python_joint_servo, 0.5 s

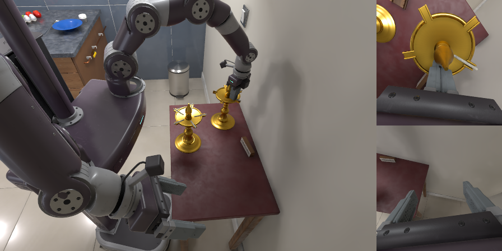R joints 30 -17 27 144 108 38 11, 366 -216 380, 74 24 -63, 51 -81 28, 94. L joints 25 36 34 68 -5 44 -61, 468 396 199, -5 4 -100, 63 77 0, 5. Torso joints 805. Base. Camera 394 -364 795, -12 66 -74, 98 19 1
right.servo_j([0.527, -0.305, 0.476, 2.520, 1.887, 0.657, 0.193])
right.gripper.move(0.094)
left.servo_j([0.440, 0.629, 0.592, 1.180, -0.085, 0.771, -1.066])
left.gripper.move(0.005)
torso.move(0.805)
base.move(0.000, 0.000, 0.000)

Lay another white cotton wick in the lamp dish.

left.servo_j([0.438, 0.631, 0.590, 1.178, -0.085, 0.774, -1.064])
left.gripper.move(0.020)
